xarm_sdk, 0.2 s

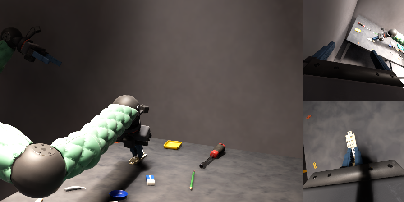R 823 -332 26, 46 33 -83, 59 -81 0, 9. L 751 213 270, 57 -70 -42, -71 -68 17, 110. Camera -70 -1693 517, 56 81 -19, 83 -56 4
right.set_servo_cartesian([822.8, -331.9, 26.0, 180.0, -34.3, 36.2])
right.set_gripper_position(67)
left.set_servo_cartesian([750.7, 213.1, 270.3, 158.3, -63.0, -26.7])
left.set_gripper_position(850)

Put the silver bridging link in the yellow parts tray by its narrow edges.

right.set_servo_cartesian([822.3, -331.6, 30.0, 180.0, -34.4, 36.1])
right.set_gripper_position(0)
left.set_servo_cartesian([750.6, 213.1, 270.3, 158.2, -63.1, -26.7])
